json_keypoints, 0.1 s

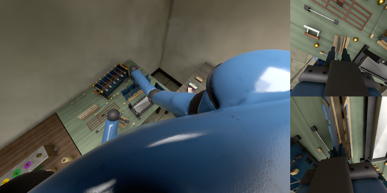R 602 -165 102, 0 0 -100, -97 -24 0, 7. L 340 110 145, 17 13 -98, 59 -81 -1, 24. Base. Camera 88 -26 930, 39 -18 -90, -42 -91 0
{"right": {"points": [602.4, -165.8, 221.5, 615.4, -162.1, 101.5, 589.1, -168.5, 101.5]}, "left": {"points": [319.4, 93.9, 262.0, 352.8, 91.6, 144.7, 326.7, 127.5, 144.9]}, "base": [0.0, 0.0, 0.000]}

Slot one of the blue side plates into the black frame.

{"right": {"points": [594.1, -160.7, 275.2, 603.5, -157.8, 155.2, 584.1, -162.5, 155.2]}, "left": {"points": [318.3, 94.1, 262.3, 351.9, 91.8, 145.0, 325.8, 127.7, 145.3]}, "base": [0.1, 0.1, 0.000]}
